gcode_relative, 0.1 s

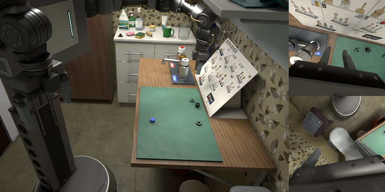R 350 -259 1211, 0 0 -100, 0 100 0, 110. L 561 542 1012, 0 0 -100, 42 -91 0, 37. Base. Camera 740 -532 1561, -34 74 -58, 90 44 4

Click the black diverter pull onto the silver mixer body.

T2 G91 G1 X8.5 Y-20.7 Z-6.9
